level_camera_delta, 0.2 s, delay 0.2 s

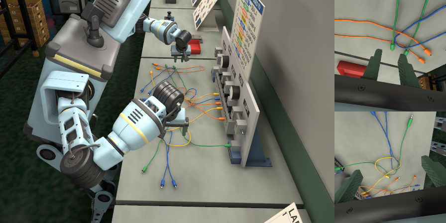R 14 674 771, 0 94 34, -100 0 1, 110. L 89 815 1595, -7 87 49, -99 -1 -11, 31. Base. Camera 912, 1 60 80, 100 -2 0

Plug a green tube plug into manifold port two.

R500500500 L490516555500482500500 B500500500
